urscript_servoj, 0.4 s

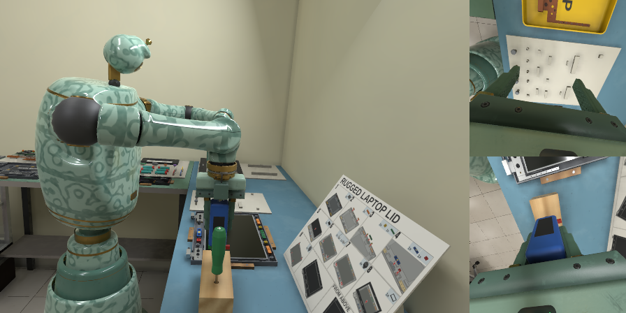R joints 117 63 -112 99 -114 100 -94, 497 -369 168, 1 0 -100, 99 13 1, 42. L joints 88 63 -79 117 -132 115 105, 438 297 144, 0 1 -100, 100 0 0, 97. Torso joints 287. Base. Camera 550 -1070 488, -4 98 -21, 100 5 7
servoj([2.0449, 1.0929, -1.9465, 1.7262, -1.9879, 1.7412, -1.6336]) # right
rq_move(158) # right
servoj([1.5403, 1.1071, -1.3812, 2.0418, -2.3043, 1.9985, 1.8381]) # left
rq_move(29) # left
set_torso([0.287])
set_base([0.000, 0.000, 0.0000])

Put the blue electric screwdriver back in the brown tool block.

servoj([2.0431, 1.0933, -1.9464, 1.7266, -1.9879, 1.7399, -1.6329]) # right
rq_move(102) # right
set_base([0.000, 0.000, 0.0004])
